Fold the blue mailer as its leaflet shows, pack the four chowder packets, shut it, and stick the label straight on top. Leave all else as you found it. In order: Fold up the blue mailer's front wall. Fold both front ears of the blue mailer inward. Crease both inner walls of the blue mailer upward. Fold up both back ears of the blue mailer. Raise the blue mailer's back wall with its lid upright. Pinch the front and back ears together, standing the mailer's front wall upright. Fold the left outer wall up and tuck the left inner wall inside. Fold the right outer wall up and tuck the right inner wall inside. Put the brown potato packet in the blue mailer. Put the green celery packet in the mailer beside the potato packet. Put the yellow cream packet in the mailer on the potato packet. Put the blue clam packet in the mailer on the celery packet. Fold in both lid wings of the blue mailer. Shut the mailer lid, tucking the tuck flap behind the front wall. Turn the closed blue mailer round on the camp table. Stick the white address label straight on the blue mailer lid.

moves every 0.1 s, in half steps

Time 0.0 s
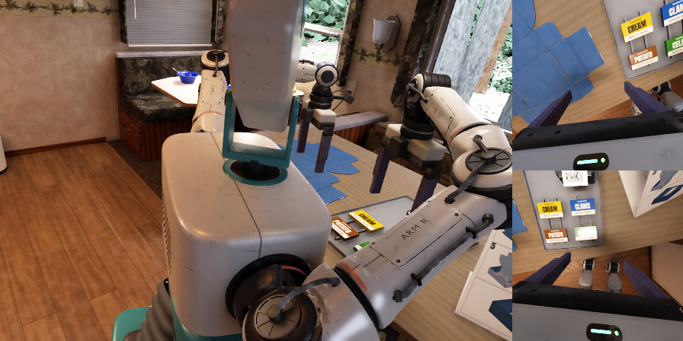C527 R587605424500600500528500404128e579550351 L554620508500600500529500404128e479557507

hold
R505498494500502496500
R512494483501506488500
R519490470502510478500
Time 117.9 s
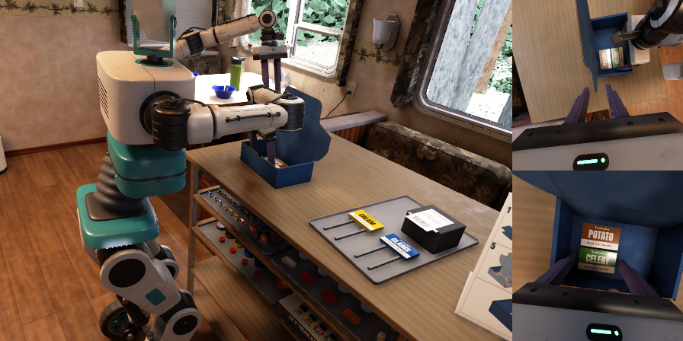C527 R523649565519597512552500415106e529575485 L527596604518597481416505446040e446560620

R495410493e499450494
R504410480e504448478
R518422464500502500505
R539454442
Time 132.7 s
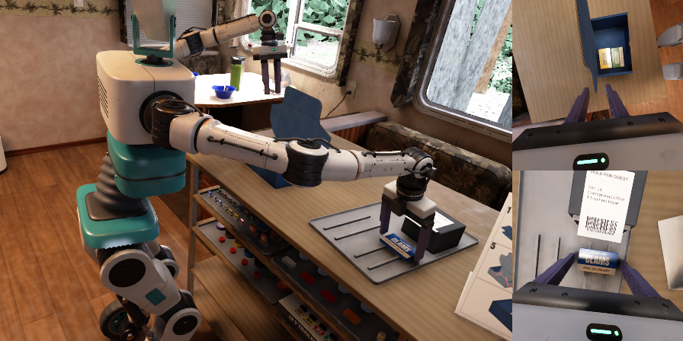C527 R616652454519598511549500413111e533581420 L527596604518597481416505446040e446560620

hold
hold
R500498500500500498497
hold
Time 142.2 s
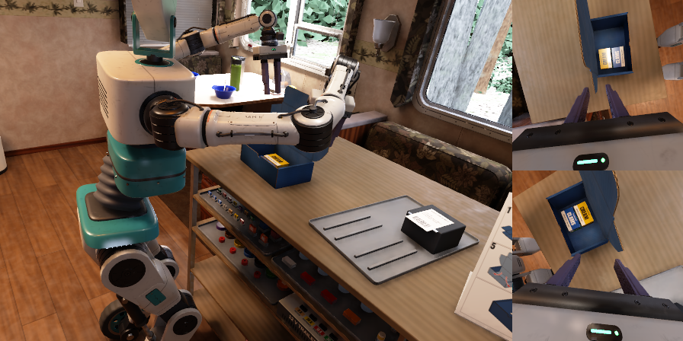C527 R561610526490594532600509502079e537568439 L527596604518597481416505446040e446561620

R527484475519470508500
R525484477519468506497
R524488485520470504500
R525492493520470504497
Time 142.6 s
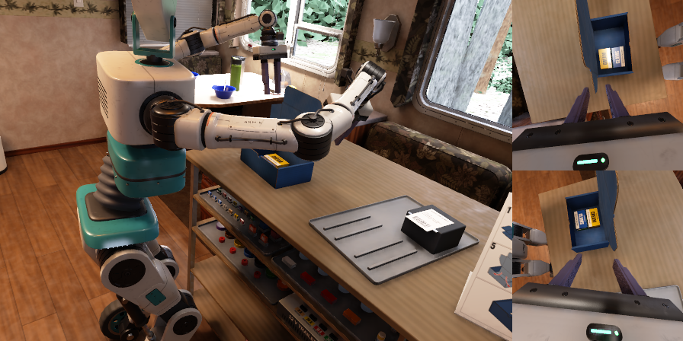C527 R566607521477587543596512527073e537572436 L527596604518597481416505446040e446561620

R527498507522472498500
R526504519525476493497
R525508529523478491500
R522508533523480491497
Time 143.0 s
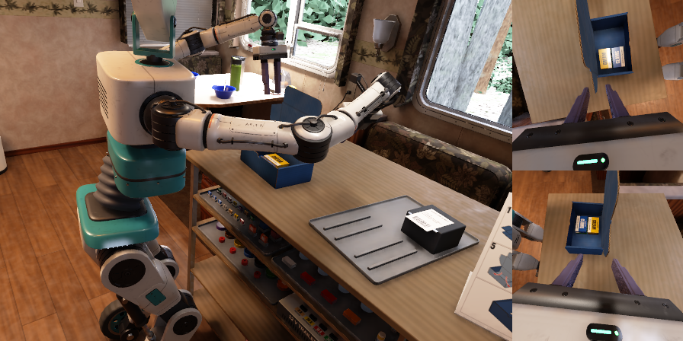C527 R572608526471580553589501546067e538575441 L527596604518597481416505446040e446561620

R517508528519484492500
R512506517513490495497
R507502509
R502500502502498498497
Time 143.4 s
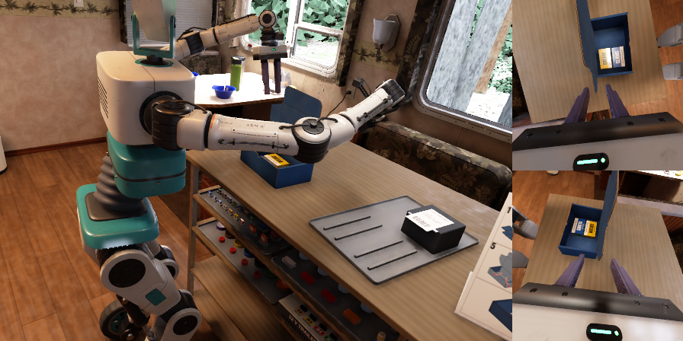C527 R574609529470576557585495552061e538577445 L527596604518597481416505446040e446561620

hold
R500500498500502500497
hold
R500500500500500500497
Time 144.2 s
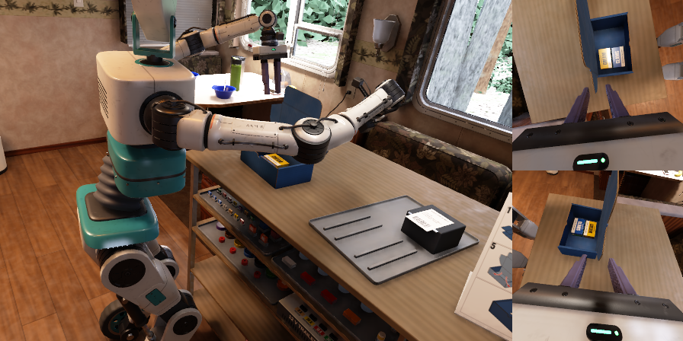C527 R574609529470576557586494552049e538578444 L527596604518597481416505446040e446561620

hold
R500500500500500500497
hold
R500500500500500500497
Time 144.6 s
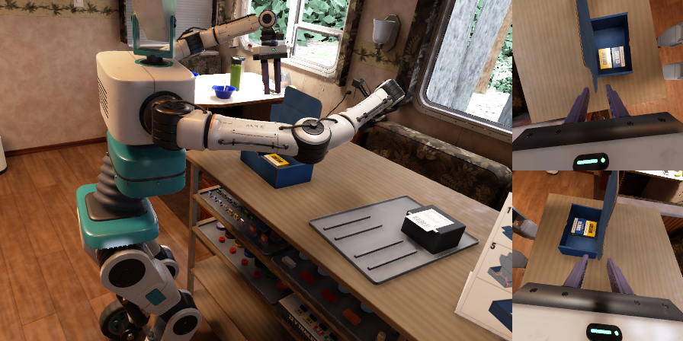C527 R574609529470576557586494552043e538578444 L527596604518597481416505446040e446561620

hold
R498506504500500500497 L502508498
R492522515 L506528497500502500500
R487538527 L511546495
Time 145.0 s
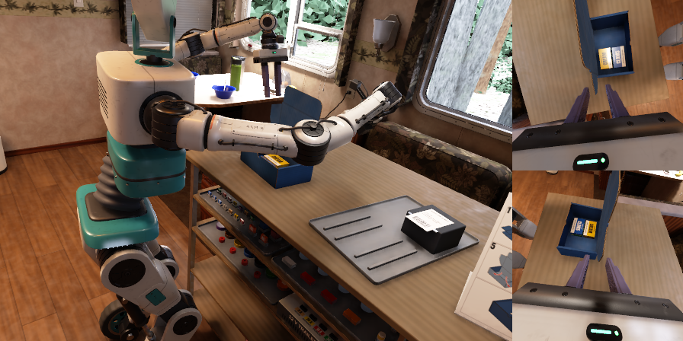C527 R573612531470576557586494552040e538579444 L528600603518597481416505447040e446562620

R482546534e501516506 L511558493498504500500
R482544536 L511558491
R484540530 L511550493500502500500
R490530521 L509536495500502500500
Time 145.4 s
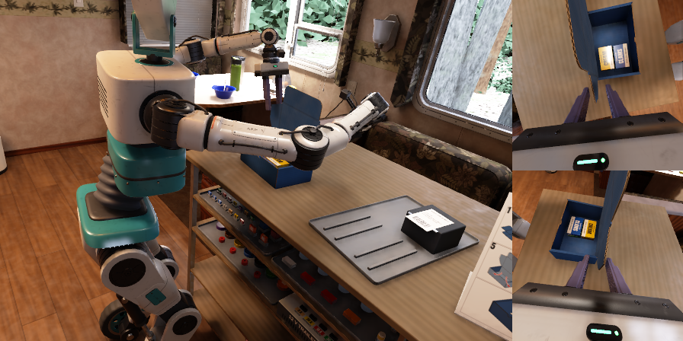C527 R569621538470576557585495552040e538583446 L531612602517596480415505448040e447568621

R495514509 L504516496
hold
hold
R500500500500500500494 L500500500500500500494
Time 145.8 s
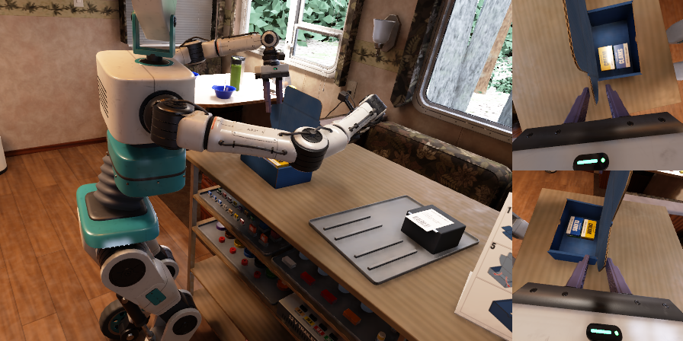C527 R569622539470576557586494552040e538584446 L531613601517596480414505449040e447569621

R500500500
hold
R500500500500500500494
hold
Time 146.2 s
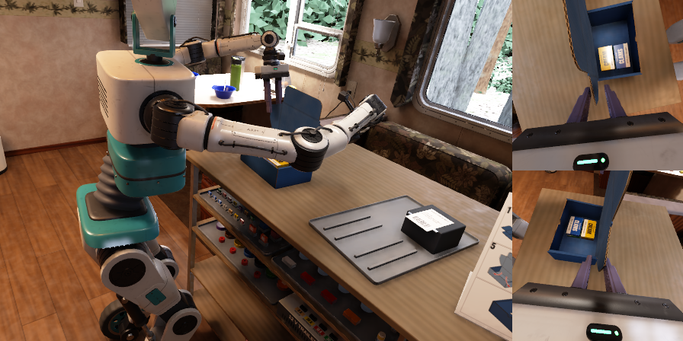C527 R569622539470576557586495551028e538584446 L531613601517596480414505449034e447569621

R500500500500500500494 L500500500500500500494
hold
R500500500500500500494 L500500500500500500494
hold
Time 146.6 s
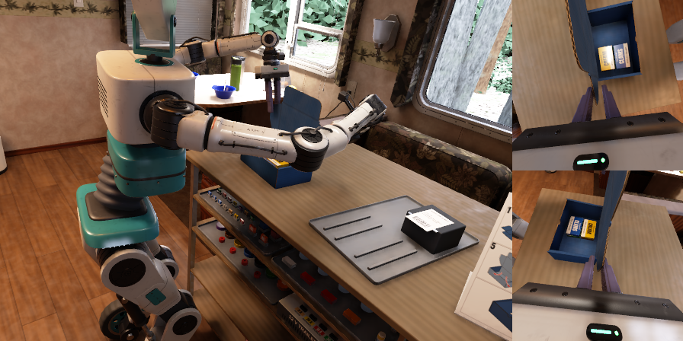C527 R569622539470576557586495551016e538584446 L531613601517596480414505449022e447569621

R500500500500500500494 L500500500500500500494
hold
R500500500500500500497 L500500500500500500494
hold
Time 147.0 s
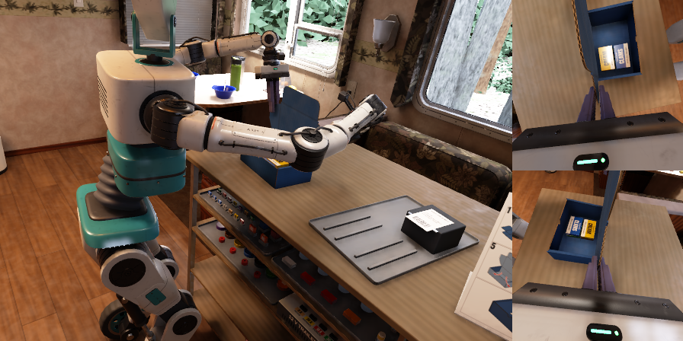C527 R569622539470576557586495551004e538584446 L531613601517596480414505449010e447569621

R500500500500500500497 L500500500500500500497
hold
L500500500500500500497
R500500500500502500500 L500500500500498500500
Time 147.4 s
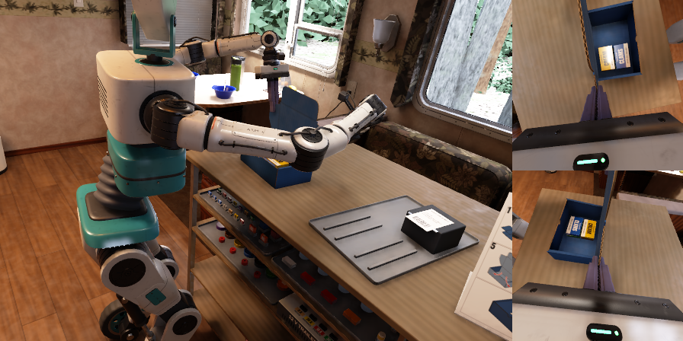C527 R569622539470576557586495551002e538584447 L531613601518596480414505449002e447569621

R498500498500510500500 L498500498500490500500
R496500498500518500504 L496500498500482500500
R494500497500524500500 L496500496500476500500
R492500497500528500500 L497500494498472500504
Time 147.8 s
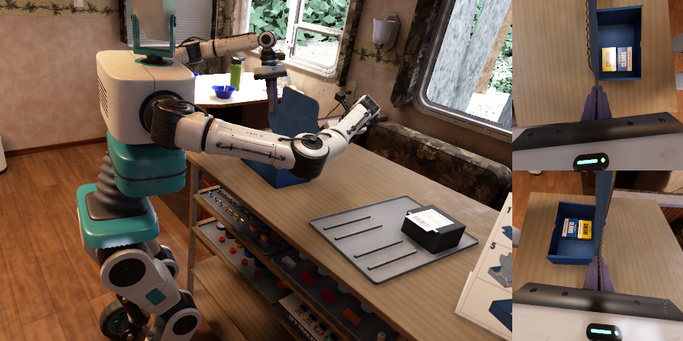C527 R568622539479576562592495538002e538585440 L530613601521596482423505436002e445569623

R492500495500532500500 L497500494498468500500
R494502497502534500500 L497500492498466500500e485492506
R494502499502534500500e491490455 L499500494498466500500
R494500499500532500500 L501500494498466500500
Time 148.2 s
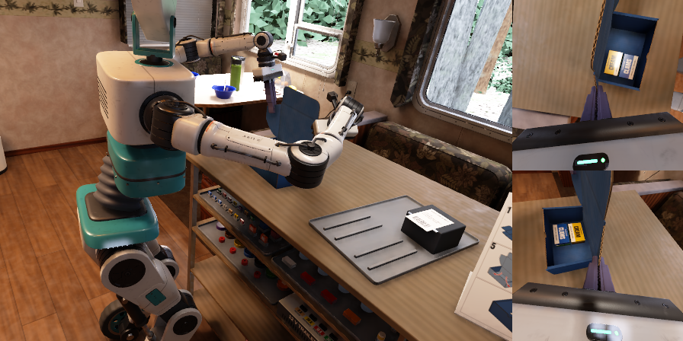C527 R567622538495575566599495513002e536585429 L530613599525596487441505419002e442568624

R496500500500532502500 L501500492498466500500
R496502502500532500500 L501500492498466500500
R496500502500534500500 L503500492498466500500
R496500504500534500500 L505500492498468500500
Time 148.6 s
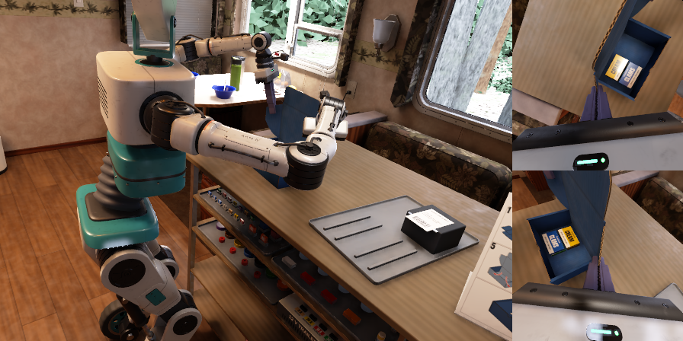C527 R566622538511574566599496488002e534583424 L530613598529596493464504407002e441568624

R498502504500532500500 L507500493498468500500
R498502504502532502500 L507500491498466500500
R498502504502532502500 L507500491500466498500
R497502506500534500500 L507500491498468498500
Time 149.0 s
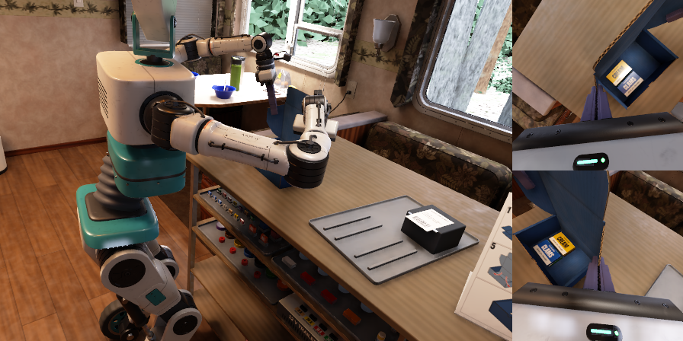C527 R565622539527573562593497463002e534582423 L532613596530595500489503401002e443567623

R497502508500534500500 L509500493498468500500
R499502508500532502500 L509500491498466500500e513484489
R501502508500532502500 L509500491498466500500e513486489
R501502508502532500500 L509500491498468498500
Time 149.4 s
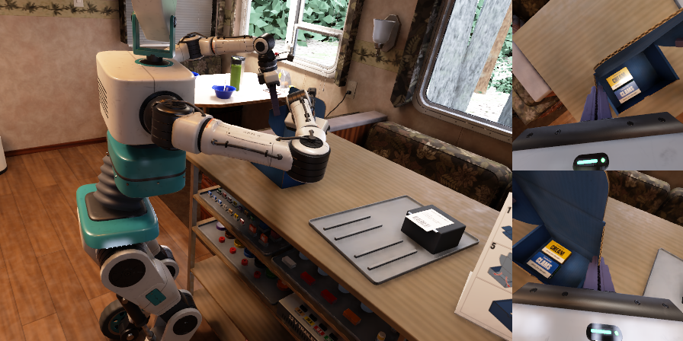C527 R565622541541573554581498441002e536582429 L534613594530595506514502401002e446565621

R499502508502532500500 L511500491498468498500
R499502510502534500500 L511500491500468498500
R501502510502534500500 L511502491500466496500
R499504510504532498500 L509502491501468494500
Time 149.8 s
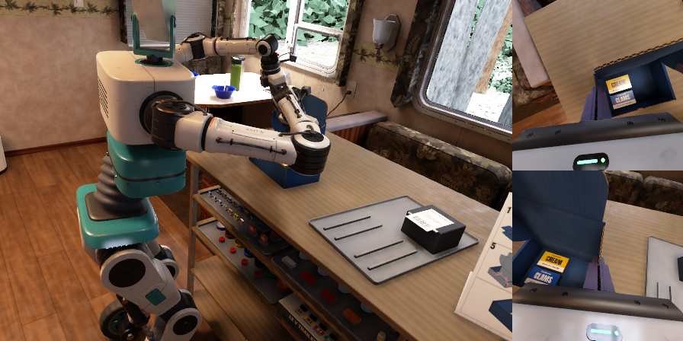C527 R565623543554572543563499422002e538582438 L536613592530595514539501408002e450564618

R499504508507530495500e503502545 L507502491501470492500
R497506506509528491500e501506542 L503504488503472488500
R498510504512524487500 L500508486506476483500
R496514502514518483500 L495512487508480479500
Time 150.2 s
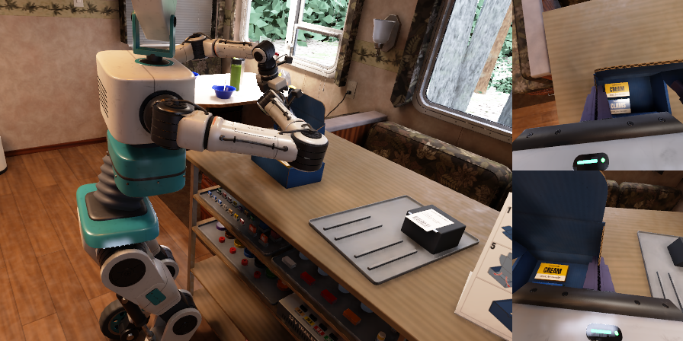C527 R564624544568563536546501411002e538584446 L536615590536590524556499417002e451563617

R494514499514512479500 L491514489511488475500
R494518495517506476500 L487518488515494474500
R495520493517502474500e495532491 L485520488517498472500e485506510
R497520494515500474500e495530491 L485520488517500474500
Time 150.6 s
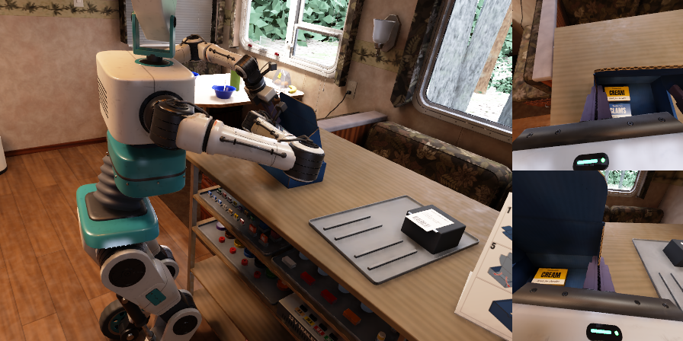C527 R563627543581543541543504410002e537591447 L533619587553577535559496419002e448565620

R497520494515498474500e493532493 L487520490517502474500
R497520494513498473500 L487522492517504476500
R499520494511496473500 L489522493517504478500
R498518496509496477500 L491520495516504482500
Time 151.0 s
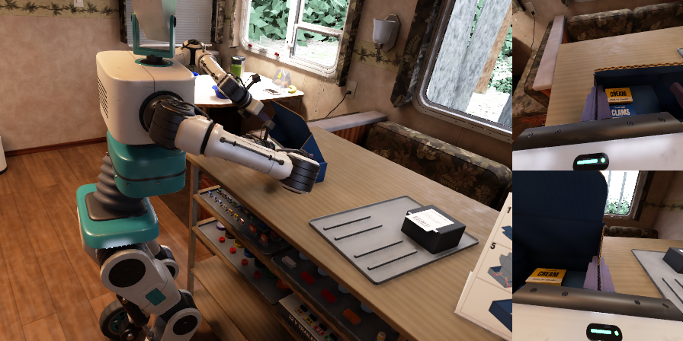C527 R562631542586521547547504412002e536599445 L531623585568560543556496417002e448569621

R498514496508498483500 L492514495512504485500
R500510498503498490500 L496508498507502491500
hold
R500502500500500500500 L500500500
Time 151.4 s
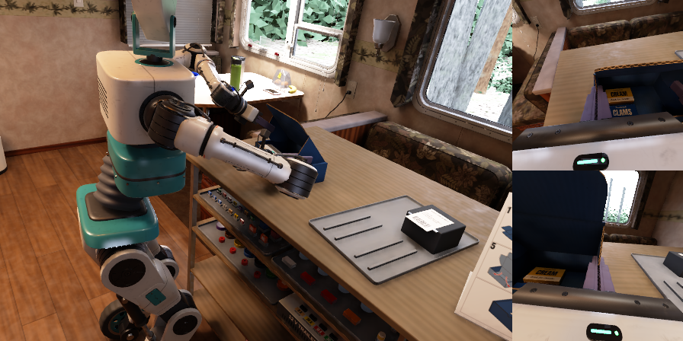C527 R562632541587514548548503412002e535602444 L530625585572554544555496416002e449572621

hold
L500500500
L500500500500500500528
hold
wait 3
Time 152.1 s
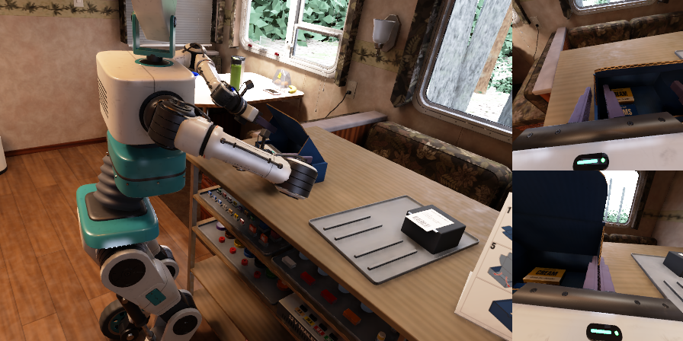C527 R562632541587514548548503412002e535602444 L530625585572554544554496416030e449572621

hold
L498500498498500504500
R502500500498498504500 L491496493495502511500
R502498500493496505500 L483494490492502517500
